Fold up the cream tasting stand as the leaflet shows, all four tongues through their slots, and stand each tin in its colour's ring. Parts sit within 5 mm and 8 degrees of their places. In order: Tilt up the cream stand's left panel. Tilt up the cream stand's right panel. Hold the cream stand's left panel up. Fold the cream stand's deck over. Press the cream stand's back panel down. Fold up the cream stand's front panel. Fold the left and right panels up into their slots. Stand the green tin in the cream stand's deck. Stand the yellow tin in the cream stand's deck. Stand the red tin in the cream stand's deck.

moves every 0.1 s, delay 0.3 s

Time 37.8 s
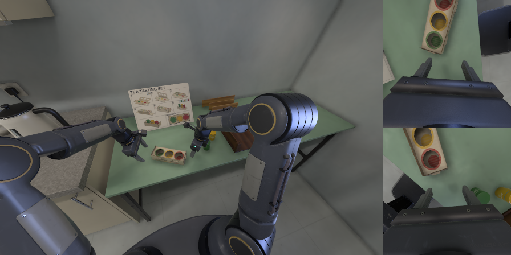C544 R504649358479597512544499590076e543541297 L437643347529595512503512401075e415548272

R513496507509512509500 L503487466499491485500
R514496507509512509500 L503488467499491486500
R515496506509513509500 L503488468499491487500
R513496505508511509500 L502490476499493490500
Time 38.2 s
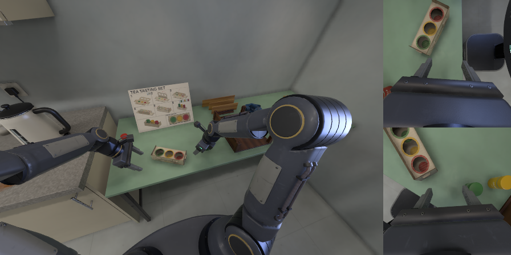C543 R510647361470591530560494579076e551539292 L439638332546587517521508402075e410544257

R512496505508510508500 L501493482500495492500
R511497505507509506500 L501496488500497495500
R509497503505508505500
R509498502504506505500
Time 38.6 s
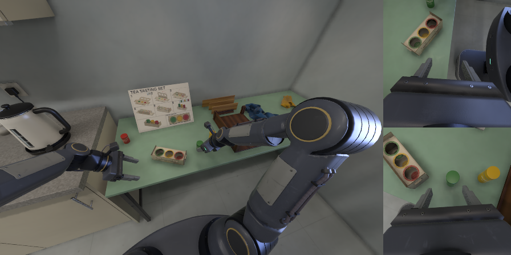C543 R516646364465581547575494566076e560540289 L439633320559577523534502406075e410541243

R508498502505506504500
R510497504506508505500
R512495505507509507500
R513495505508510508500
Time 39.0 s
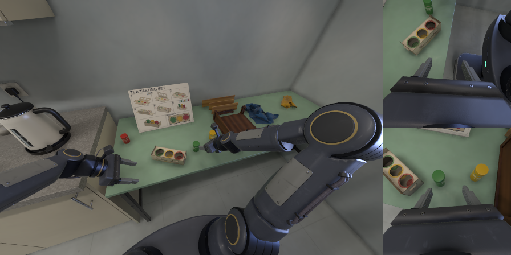C543 R521645366465574558582495556076e570543289 L440632317562574525537500407075e411541240

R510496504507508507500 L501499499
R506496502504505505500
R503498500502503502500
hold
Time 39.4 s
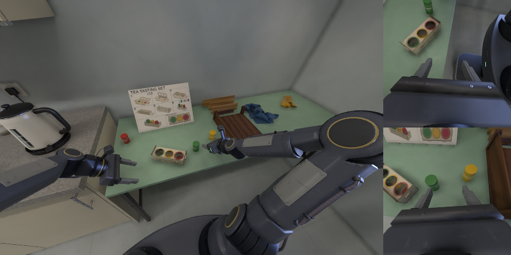C543 R526643368467564570590498544076e580548288 L440632317562574525537500407075e411541240

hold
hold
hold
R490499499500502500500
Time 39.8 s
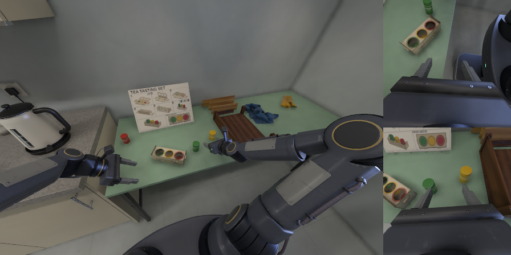C543 R527643369469560574592500539076e583550289 L440632317562574525537500407075e411541240

R478499498500505500500
R472499498500506500500
R472500497500507500500
R476500497500506500500
R482499497500504500500
